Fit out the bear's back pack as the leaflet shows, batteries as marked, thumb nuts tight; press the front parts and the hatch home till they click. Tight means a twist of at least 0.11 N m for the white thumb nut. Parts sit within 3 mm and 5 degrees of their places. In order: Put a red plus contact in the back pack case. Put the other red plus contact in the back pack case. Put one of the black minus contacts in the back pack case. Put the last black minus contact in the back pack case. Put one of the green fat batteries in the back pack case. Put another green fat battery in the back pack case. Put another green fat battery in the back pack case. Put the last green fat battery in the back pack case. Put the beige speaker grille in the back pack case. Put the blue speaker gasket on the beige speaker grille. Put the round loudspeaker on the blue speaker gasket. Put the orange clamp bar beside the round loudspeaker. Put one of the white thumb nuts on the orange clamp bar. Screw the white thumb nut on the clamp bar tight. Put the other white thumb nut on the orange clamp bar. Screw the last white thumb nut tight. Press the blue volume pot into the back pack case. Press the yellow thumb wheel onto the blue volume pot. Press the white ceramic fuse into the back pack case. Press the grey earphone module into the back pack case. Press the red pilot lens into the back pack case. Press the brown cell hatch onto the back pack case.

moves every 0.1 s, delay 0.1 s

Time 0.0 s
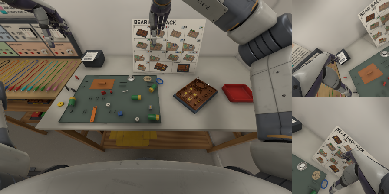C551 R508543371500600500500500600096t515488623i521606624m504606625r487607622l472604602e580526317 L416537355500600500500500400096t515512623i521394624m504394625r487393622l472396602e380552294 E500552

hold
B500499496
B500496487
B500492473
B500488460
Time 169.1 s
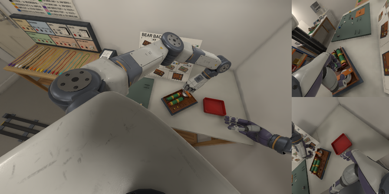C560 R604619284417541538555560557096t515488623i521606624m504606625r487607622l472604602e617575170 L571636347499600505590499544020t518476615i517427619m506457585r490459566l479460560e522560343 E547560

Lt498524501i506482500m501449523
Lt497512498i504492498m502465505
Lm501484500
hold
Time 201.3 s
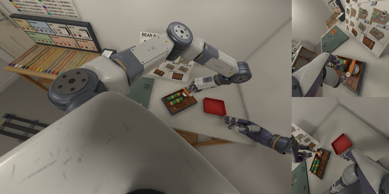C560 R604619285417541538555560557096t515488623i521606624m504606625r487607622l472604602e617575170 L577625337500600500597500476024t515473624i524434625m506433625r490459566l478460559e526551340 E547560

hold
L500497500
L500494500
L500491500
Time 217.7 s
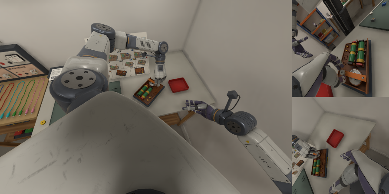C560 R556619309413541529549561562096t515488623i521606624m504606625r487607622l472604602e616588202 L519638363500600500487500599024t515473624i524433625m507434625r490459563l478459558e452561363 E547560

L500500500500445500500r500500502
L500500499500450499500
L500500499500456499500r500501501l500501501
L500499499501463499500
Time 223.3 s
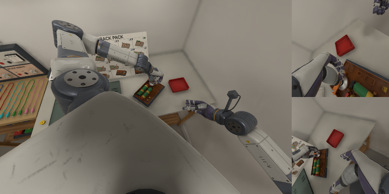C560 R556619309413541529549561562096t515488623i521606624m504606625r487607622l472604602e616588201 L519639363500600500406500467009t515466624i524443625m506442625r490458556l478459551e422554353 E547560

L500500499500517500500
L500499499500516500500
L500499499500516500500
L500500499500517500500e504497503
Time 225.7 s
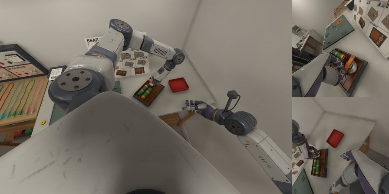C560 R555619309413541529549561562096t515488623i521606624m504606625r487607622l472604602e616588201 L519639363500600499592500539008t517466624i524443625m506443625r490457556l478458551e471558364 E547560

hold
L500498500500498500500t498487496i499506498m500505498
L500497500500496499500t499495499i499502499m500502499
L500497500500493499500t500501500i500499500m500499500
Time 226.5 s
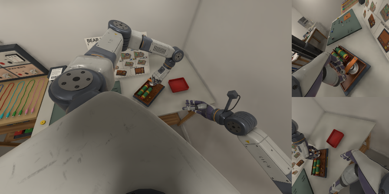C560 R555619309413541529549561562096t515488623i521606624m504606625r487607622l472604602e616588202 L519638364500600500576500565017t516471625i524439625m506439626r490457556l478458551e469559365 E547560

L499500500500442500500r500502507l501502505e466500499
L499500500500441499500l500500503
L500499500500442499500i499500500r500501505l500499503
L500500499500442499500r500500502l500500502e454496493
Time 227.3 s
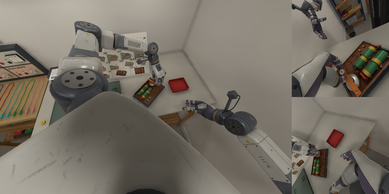C560 R556619309413541529549561562096t515488623i521606624m504606625r487607622l472604602e616588201 L519638363499600500433499575025t516473625i523434625m506434626r490460566l478460558e438558360 E547560

L500500499500462499500l501500501
L501500499500469499500l500501501e482489493
L500500499501473499500
L501500500501477500500
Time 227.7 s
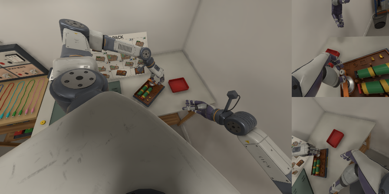C560 R556619309413541529549561562096t515488623i521606624m504606625r487607622l472604602e616588202 L519638363500600500405500533025t516473625i523434625m506434626r490460566l478461559e428554356 E547560

L500500500500479500500
L500500500500481500500
L500500499500482500500
L500500499500483500500
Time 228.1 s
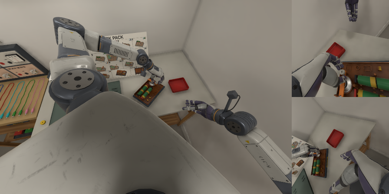C560 R556619309413541529549561562096t515488623i521606624m504606625r487607622l472604602e616588202 L519638363499600500400499504025t516473625i523434625m506434626r490460566l478461559e424552354 E547560

L500500500500483500500
L500500500500483500500
L500500500500482500500
L500500500500481500500
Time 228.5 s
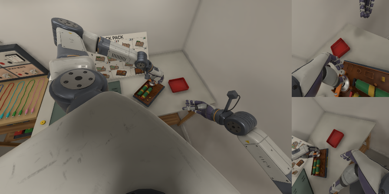C560 R556619309413541529549561562096t515488623i521606624m504606625r487607622l472604602e616588202 L519638363499600500402499480025t516473625i523434625m506434626r490460566l478461559e422552353 E547560

L500500500500479500500
L501500500500476500500
L501500501500472500500
L501500501500468500500
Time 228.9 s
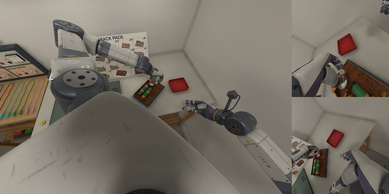C560 R556619309413541529549561562096t515488623i521606624m504606625r487607622l472604602e616588202 L519638363499600500413499450025t516473625i523434625m506434626r490460566l478461559e423554353 E547560

L501500500500465499500
L501500500501463500500
L501500500501461500500e527514511
L501500500500461500500
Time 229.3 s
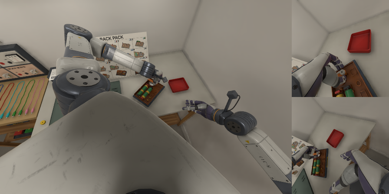C560 R556619309413541529549561562096t515488623i521606624m504606625r487607622l472604602e616588202 L519638363500600500448500415025t516473625i523434625m506434626r490460566l478461559e428558356 E547560

L500500500500459501500
L500501500499455501500e542516510
L500501500499452501500
L500500501500452501500
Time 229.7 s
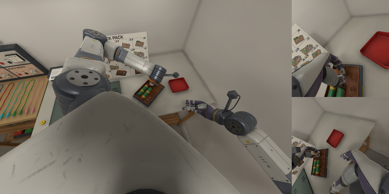C560 R556619309413541529549561562096t515488623i521606624m504606625r487607622l472604602e616588202 L520638363501600500505500400025t516473625i523434625m506434626r490460566l478461559e442565360 E547560

L500501500500455501500
L500501499500471501500
hold
L499500499499498501500
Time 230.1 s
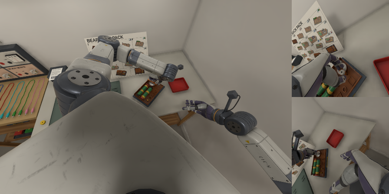C560 R555619309413541529549561562096t515488623i521606624m504606625r487607622l472604602e616588201 L519638363500600501553500415025t516473625i523434625m506434626r490460566l478461559e454571361 E547560

L500500500
hold
hold
hold
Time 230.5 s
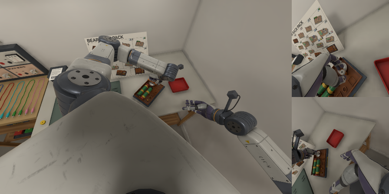C560 R556619309413541529549561562096t515488623i521606624m504606625r487607622l472604602e616588202 L519638364500600500554500416025t516473625i523434625m506434626r490460566l478461559e455572361 E547560

L500502499t499494500i500504500m500506500
L499503499500501500500
Lt500494500i500505500m500506500
L500501501500501500500t500495500i500505500m500506500
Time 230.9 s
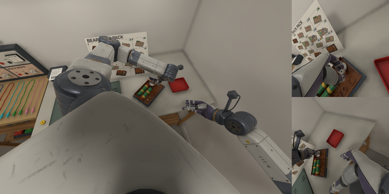C560 R556619309413541529549561562096t515488623i521606624m504606625r487607622l472604602e616588202 L519639363500600500553500415015t515468625i523437625m506439626r490460566l478461559e455572361 E547560

L500500501500502500500t500497500i500505500m500506500
L500500500500503500500t500500499i500505500m500501499
L500500500500508500500t500497499i500502500m500502499
L501501500500517500500t501490497i500503498m500506497r500500499l501500499
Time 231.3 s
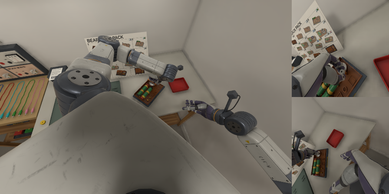C560 R556619309413541529549561562096t515488623i521606624m504606625r487607622l472604602e616588202 L519639363500600500550500414012t515468625i524441626m506441626r490460566l478461559e455572361 E547560

L501500500500532500500t501485496i499505498m500508497r500500497l501500497e477485501
L500500499500544499500t501485496i499505498
L500500500500547499500m500508497r500500497l501500497
L500500500500545500500r500500497
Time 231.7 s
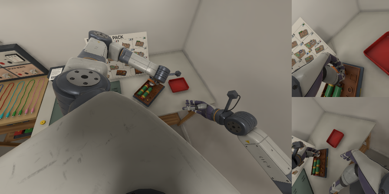C560 R556619309413541529549561562096t515488623i521606624m504606625r487607622l472604602e616588202 L519639363500600500504500400009t515466625i524442625m506442626r490460563l479461557e446567361 E547560

L500500500500542500500t500485495i499506498m499509496l501499498
L500500499500540499500t500486495i499505498m499508496r500500497l500500498
L500500499500539499500t500484495i499506498l500500498
L500500499500538499500t500486496i499505498m500507497r500499497l500500498e477484491
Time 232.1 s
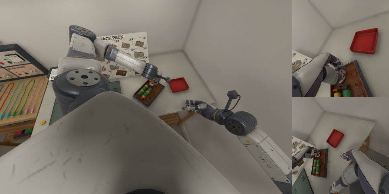C560 R556619309413541529549561562096t515488623i521606624m504606625r487607622l472604602e616588202 L519639363500600500447500415008t516466625i524442625m506442626r490460560l479461554e431560357 E547560

L501500499499534500500l500499498
L501500499499530500500i498506498m500508496r500499498
L501500499500527499500t499487496m500508497r500499498l500499499
L500500499500523499500i499505499l500499499
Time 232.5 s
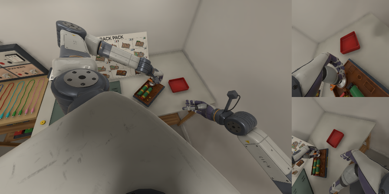C560 R556619309413541529549561562096t515488623i521606624m504606625r487607622l472604602e616588201 L519639363499600500415499448008t516466625i524442625m506442626r490459557l478460552e424555354 E547560

L500500499500521500500r500499499l500499499
L500500499500519500500t500486495i499505498m500509496r500498499
L500500499500518500500t500484495i499506498
L500500499499517500500t501482494i498507497m500511495
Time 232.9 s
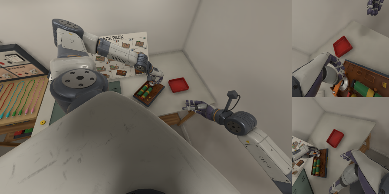C560 R556619309413541529549561562096t515488623i521606624m504606625r487607622l472604602e616588201 L519639363500600500403500475008t515466625i524443625m506442626r490458556l478459551e422553353 E547560

L500500499499516500500
L500500499500516500500
L500500499500517500500t500484495i499505498m499510496
L500500499500518500500t500482494i499506498m499510495
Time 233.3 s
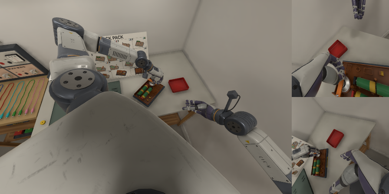C560 R556619309413541529549561562096t515488623i521606624m504606625r487607622l472604602e616588201 L519639363500600500400500498008t515465625i523443625m506442626r490457556l478458551e423552354 E547560

L500500499500520500500t500487496i499504499m500508497
L500500499500522500500e509500505
L500500499500526500500t500486495i499505498m500508496
L500500499500530500500t500484495i499506498m500510496
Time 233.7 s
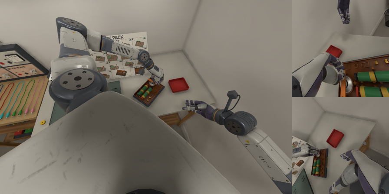C560 R556619309413541529549561562096t515488623i521606624m504606625r487607622l472604602e616588201 L519639363500600500404500527009t515466625i523442625m506442626r490457556l478458551e426553355 E547560

L500500499500535500500t500486495i499505498m500509496
L500500499500541500500m500508497
L500500500500547500500t500484495m499509496e536507513
L500500500500552501500t500482494i499505498
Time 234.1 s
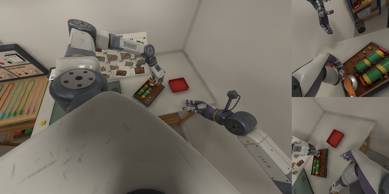C560 R556619309413541529549561562096t515488623i521606624m504606625r487607622l472604602e616588201 L519639363501600500430500571009t515466625i523443625m507442626r490457556l478458551e434555358 E547560

L500500500500555501500t500481493i499506498m499510495
L500500500500557501500e550504510
L500500499500557501500
L500499499501557501500
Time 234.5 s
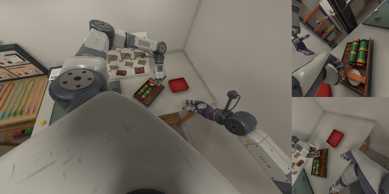C560 R555619309413541529549561562096t515488623i521606624m504606625r487607622l472604602e616588201 L519639363501600500500500600008t515466625i524443625m505443626r490457556l478458551e451558363 E547560

L500500499501557501500
L500500500501557501500e535496501
L500499500501556501500
L500499500501551501500
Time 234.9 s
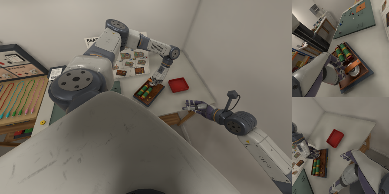C560 R555619309413541529549561562096t515488623i521606624m504606625r487607622l472604602e616588201 L519639363501600499572500570008t516466625i524443625m505443625r490457556l478458551e467558364 E547560

L500499500501533500500
L500499500501514500500
hold
hold
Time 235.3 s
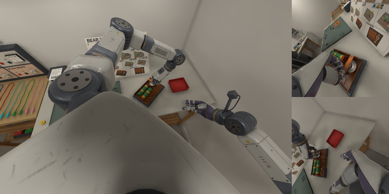C560 R556619309413541529549561562096t515488623i521606624m504606625r487607622l472604602e616588201 L519639363500600499593500537008t516466625i524443625m505443626r490457556l478458551e472557364 E547560

hold
L499498500501498500500t499490497i499503499m500504498
L499497500501496500500t500501500i500501500m500501500
L499497500501492500500t500502500i500498500m500498500
L500498500501486500500t500503500i500496500m500496500e496499500
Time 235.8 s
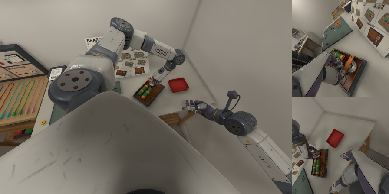C560 R555619309413541529549561562096t515488623i521606624m504606625r487607622l472604602e616588201 L519639363500600499592500539010t516467625i524442625m505443626r490457556l478458551e472557364 E547560

L500499500500469500500t500506499i500492499m500491499r500501502l500501501
L500500500500453500500t499505499i500494500r500503503l501502505e480503500
L499501501500444500500t499503500m501495500r500502506l500501504
L499501501500442499500t499500500m501499500r500501504l500501503e466500500
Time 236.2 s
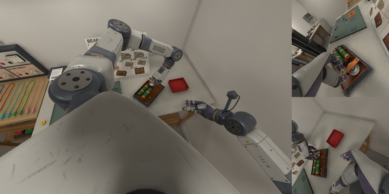C560 R555620309413541529549561562096t515488623i521606624m504606625r487607622l472604602e616588202 L519639363500600500570501572023t516473624i524435625m505435625r490459558l478460552e468558365 E547560

L499500501500441499500l501501504
L499499500501442500500r500500502l501501504
L499499500500442500500
L500500500500443499500r500500502e451492490
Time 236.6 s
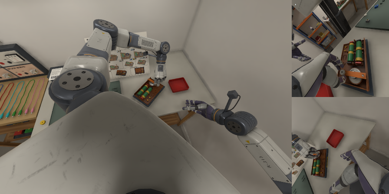C560 R556619309413541529549561562096t515488623i521606624m504606625r487607622l472604602e616588202 L519638363499600500495500600024t515473624i524434625m506434625r490460562l479461558e453558364 E547560

L500500500500446499500r500500502l500500501
L500500500500450499500r500500502
L500500499501456499500r500500502
L500500499501462499500
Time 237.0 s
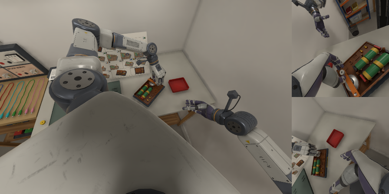C560 R556619309413541529549561562096t515488623i521606624m504606625r487607622l472604602e616588202 L519638363499600499428500569024t515473624i524434625m506434625r490460565l479461559e435555359 E547560

L500500499500468499500
L500500500500473500500
L501500500500477500500
L501500500500480500500
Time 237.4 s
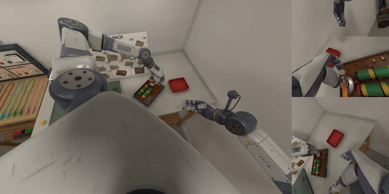C560 R556619309413541529549561562096t515488623i521606624m504606625r487607622l472604602e616588202 L519638363499600500404500528024t515473624i524434625m506434625r490460566l479461560e426553356 E547560

L500499500500482499500
L500499500500483500500
L500500500500483500500
L500500500500483500500
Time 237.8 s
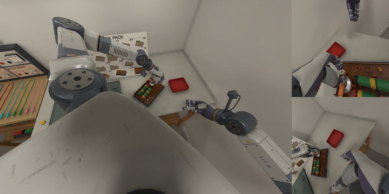C560 R556619309413541529549561562096t515488623i521606624m504606625r487607622l472604602e616588202 L519638363500600500400500502024t515473624i524434625m506434625r490460566l479461560e423552354 E547560

L500500499500483500500
L500500500500483500500
L500500500500481500500e501501500
L500500500500479500500
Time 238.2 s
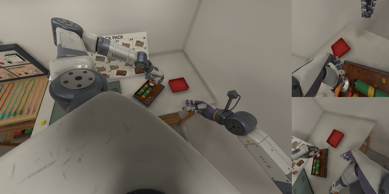C560 R556619309413541529549561562096t515488623i521606624m504606625r487607622l472604602e616588202 L519638363500600500403500478024t515473624i524434625m506434625r490460566l479461560e422553353 E547560

L501500500500476500500
L500501500500473500500
L501500500501468500500
L501499500501465500500
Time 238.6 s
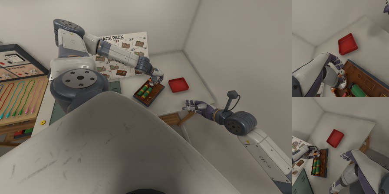C560 R556619309413541529549561562096t515488623i521606624m504606625r487607622l472604602e616588202 L519639363500600499415499447024t515473624i524434625m506434625r490460566l479461560e423554354 E547560

L501499501500463500500e523509510
L501500501500462500500
L501500500500460500500
L501501500500458501500
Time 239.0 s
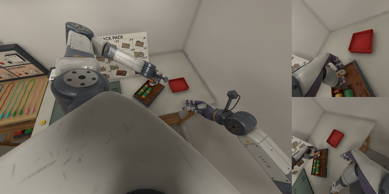C560 R556619309413541529549561562096t515488623i521606624m504606625r487607622l472604602e616588202 L519638363501600500452500412024t515473624i524434625m506434625r490460566l479461560e431558357 E547560

L500501500500455501500
L500501500500452501500e543518508
L500501500499451501500
L500500500499454501500
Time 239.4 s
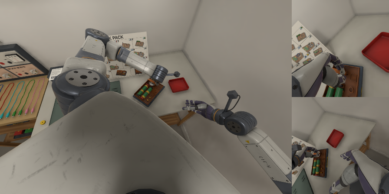C560 R556619309413541529549561562096t515488623i521606624m504606625r487607622l472604602e616588202 L519638363501600500513500401024t515473624i524434625m506434625r490460566l479461560e446565361 E547560

L500501499499471501500
L500500499500488501500
hold
hold
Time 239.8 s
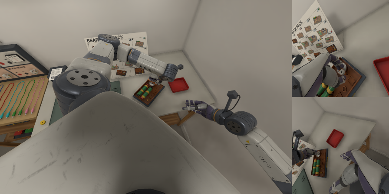C560 R555619309413541529549561562096t515488623i521606624m504606625r487607622l472604602e616588202 L519638363501600500554500416024t515473624i524434625m506434625r490460566l479461560e455570361 E547560

hold
L500502500t500496500i500504500m500505500
L500504500
L500503500499501500500t500496500i500504500m500505500
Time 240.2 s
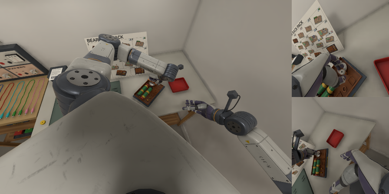C560 R555619309413541529549561562096t515488623i521606624m504606625r487607622l472604602e616588202 L519638363500600500554500416022t515472624i524435625m506435625r490460566l479461560e456570361 E547560

L500501500499502500500t500496500i500505500m500505500
Lm500505500
L500500500500503500500t500496500i500505500m500501500
L500500500500508500500t500499500i500501500m500501499e497494501
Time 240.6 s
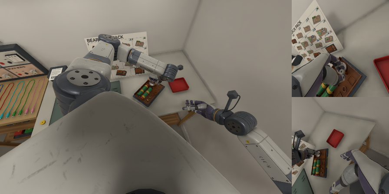C560 R556619309413541529549561562096t515488623i521606624m504606625r487607622l472604602e616588202 L519639363500600499552500415012t515468624i524441625m507441626r490460566l479461560e455570361 E547560

L500500500500517500500t501490497i499505498m499506497r500500499l500499499
L500500500500531500500t502480493i498509496m499511495r500500497l501500497
L500500500500544500500l501500497
L500500500500547500500i498508497m500510496r500500497l501500497
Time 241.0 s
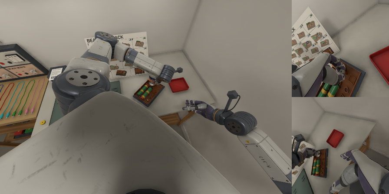C560 R555619309413541529549561562096t515488623i521606624m504606625r487607622l472604602e616588202 L519639363500600499530499405008t516466624i524443625m506442625r490460565l479461558e451567361 E547560

L500499500500544499500t501480492i498508497r500500497l501500497e463481493
L500499500500542499500t500477491i498510497m500511495
L500499500500540499500t501475490i498511496m499513494r500500497l500500498
L500500500500539499500t501474488i497512495m499514493l500500498
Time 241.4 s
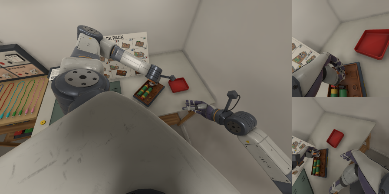C560 R556619309413541529549561562096t515488623i521606624m504606625r487607622l472604602e616588201 L519639363499600499467499405008t516465624i524443625m506442625r491460561l480461555e436561359 E547560

L500500500500538499500r499499497l500499498
L500499500500534499500t499482493i498508497m500510496
L500499500500530499500t499483494i498508497l500499499
L500499500500526499500t499480492i498509496m500511495r500499499l500499499
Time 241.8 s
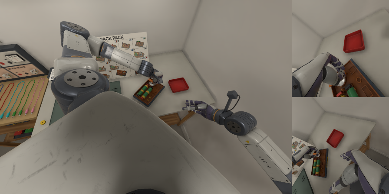C560 R556619309413541529549561562096t515488623i521606624m504606625r487607622l472604602e616588202 L519639363499600500424500435007t516465624i524443625m505442625r490459558l479460552e426556355 E547560

L500500500500524500500t499482493i498508497m500510495
L500500500500521500500r500499499l500499499
L500500500499519500500r500499499
L500500500499517500500
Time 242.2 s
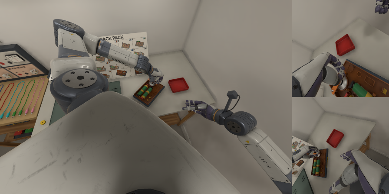C560 R556619309413541529549561562096t515488623i521606624m504606625r487607622l472604602e616588201 L519639363500600500407500464007t516465624i523443625m505442625r490458557l478459551e423553353 E547560

L500500500500516500500
L500500500501516500500e504495503
L500500500500516500500
L500499500500516500500t498482493r499499499
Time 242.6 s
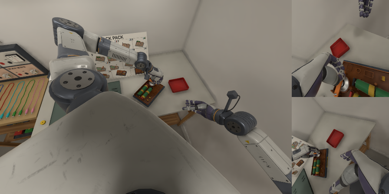C560 R556619309413541529549561562096t515488623i521606624m504606625r487607622l472604602e616588201 L519639363500600500401500487007t516465624i523443625m505442625r490458556l478458551e423552354 E547560

L500500500500516500500t498481493
L501500500500513500500t498482493
L501499500500510500500
L500499500500508500500t498479492i498509497m501511495
